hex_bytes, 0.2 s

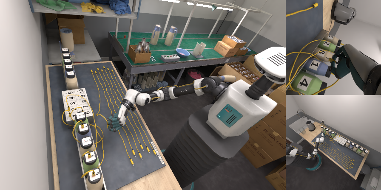R -51 687 438, -85 40 -35, 39 1 -92, 0, tips 18 37 106, 18 58 108, 7 45 62, -10 43 56, -22 42 50. Base. Camera 870, 15 68 71, 98 -21 0

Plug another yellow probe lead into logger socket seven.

8027EF802800800800FFF8008008008008008008008008008008008008008008007BC697806
